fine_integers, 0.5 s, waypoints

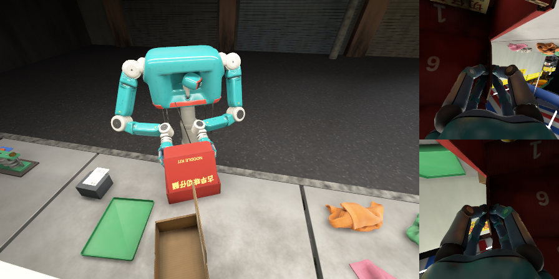R 459 -161 943, 94 -7 -33, 31 59 75, 3, tips 0 -9 123, 6 0 123, 0 8 122, -8 0 122. L 456 69 934, 92 17 -35, -38 55 -74, 4, tips 0 10 123, 6 0 122, 0 -8 123, -8 0 123. Base. Camera 1136 -76 1619, -77 15 -62, 20 98 -1
45878,-16053,94260,9269,17145,5664,334,0,-899,12334,616,0,12267,0,775,12230,-805,0,12246,45608,6879,93427,-10191,16678,-4879,384,0,959,12264,632,0,12223,0,-765,12335,-784,0,12313,0,0,0

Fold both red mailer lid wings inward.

44863,-16274,92211,8179,16112,6303,0,0,204,11733,-885,-200,11362,200,-129,11727,394,-300,11643,44536,7027,91422,-9002,15670,-5444,0,0,-412,11490,-975,0,11217,-200,1238,11034,1209,0,11018,0,0,0
